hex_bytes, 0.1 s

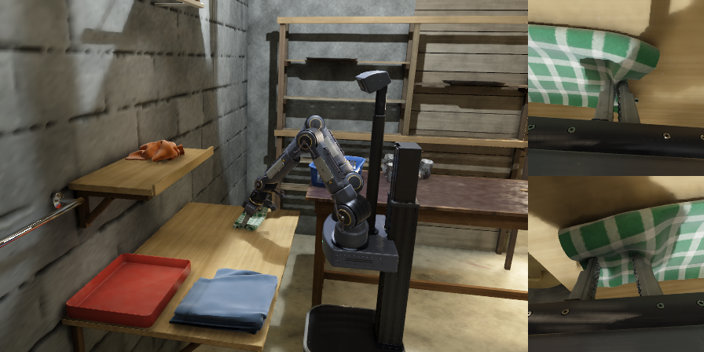R -28 752 2013, -42 90 9, -26 -2 -96, 41. L -79 749 1823, -41 91 12, -28 0 -96, 5. Base. Camera 770, 1 27 96, 100 -2 0

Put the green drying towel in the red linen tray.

7FC7E380580480280995E800800800800800800F5A800800800
